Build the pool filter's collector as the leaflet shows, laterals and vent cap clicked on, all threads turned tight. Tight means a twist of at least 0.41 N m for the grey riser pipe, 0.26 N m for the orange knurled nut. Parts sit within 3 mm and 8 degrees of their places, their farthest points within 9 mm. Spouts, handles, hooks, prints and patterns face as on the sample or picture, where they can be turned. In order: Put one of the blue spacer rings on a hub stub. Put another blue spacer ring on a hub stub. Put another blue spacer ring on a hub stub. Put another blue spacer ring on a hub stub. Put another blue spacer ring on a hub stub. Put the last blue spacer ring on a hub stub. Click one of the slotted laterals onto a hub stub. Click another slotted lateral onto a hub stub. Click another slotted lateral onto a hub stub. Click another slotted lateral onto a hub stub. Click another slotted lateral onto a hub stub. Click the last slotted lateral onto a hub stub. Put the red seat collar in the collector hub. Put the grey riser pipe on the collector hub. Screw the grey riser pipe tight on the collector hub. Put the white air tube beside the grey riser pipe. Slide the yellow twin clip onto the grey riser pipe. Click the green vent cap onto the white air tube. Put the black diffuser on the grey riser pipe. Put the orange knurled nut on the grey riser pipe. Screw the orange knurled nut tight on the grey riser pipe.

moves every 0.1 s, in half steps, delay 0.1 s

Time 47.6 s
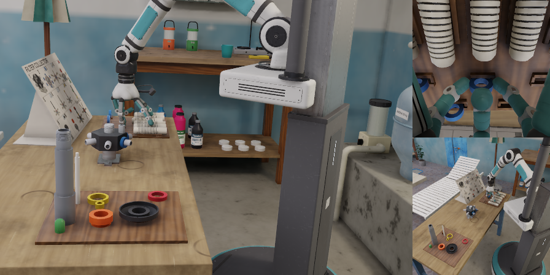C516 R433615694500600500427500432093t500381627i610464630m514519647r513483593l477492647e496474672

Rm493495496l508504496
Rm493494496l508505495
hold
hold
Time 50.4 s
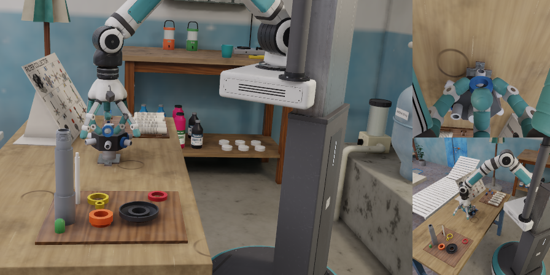C516 R439594578500600501425500566093t500381627i610464630m513519647r513483593l478492646e507464616

R503552505498512501500
R501534506498504501500
R502516504
R502504504
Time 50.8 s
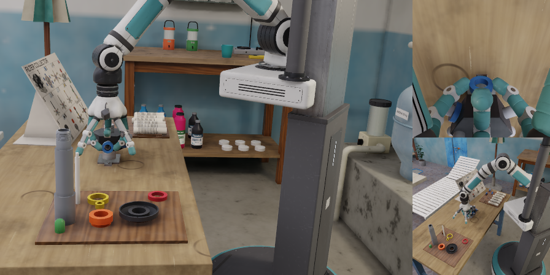C516 R439605578500600500431500572093t500381627i610464630m513519647r513483593l478492646e503470613

hold
hold
R501494511501502502500
R498494522
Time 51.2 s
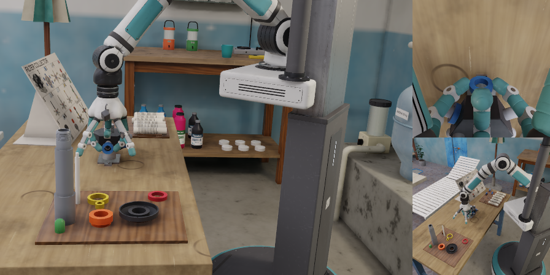C516 R439605578500600500431500572093t500381627i610464630m513519647r513483593l478492646e503470613

R496494527
R497496529
R499498528
R499498528
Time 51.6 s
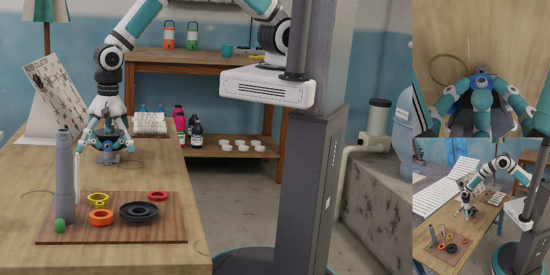C516 R438605584500600500431499573093t500381627i610464630m514519647r513483593l478492646e502469615

hold
hold
R503496501
hold
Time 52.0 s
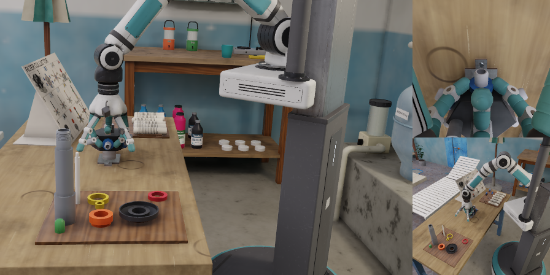C516 R437605587500600501431499573093t500381627i610464630m514519647r513483593l478492646e502469617

hold
hold
Rm506508500l491497500
Rm505507499l492497499
Rm505507499l492497499
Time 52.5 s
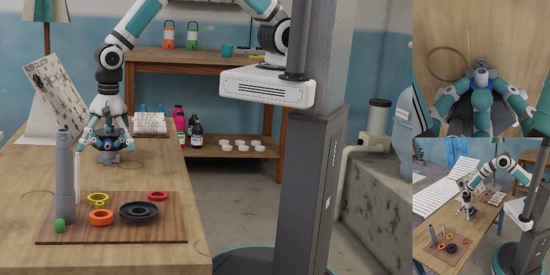C516 R437605587499600501431499573093t500381627i610464630m514519647r513483593l478492646e502468617

Rm505508499l495498500
Rm504507501l500500501
Rm502504502
Rm498498502l502501501
